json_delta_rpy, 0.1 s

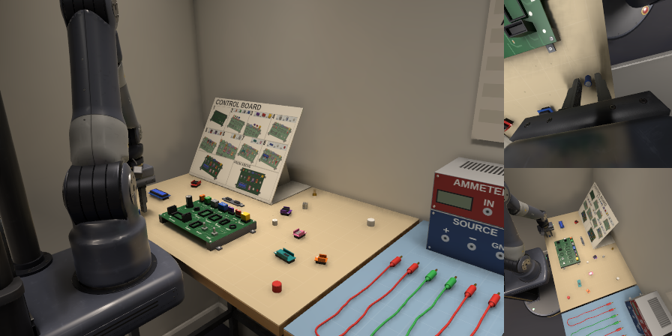R 245 262 873, 0 0 -100, -100 -3 0, 27. Base. Camera -193 -690 1315, 65 69 -32, 72 -69 -4

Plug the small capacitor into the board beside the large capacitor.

{"arm": {"grip": 0.00}}
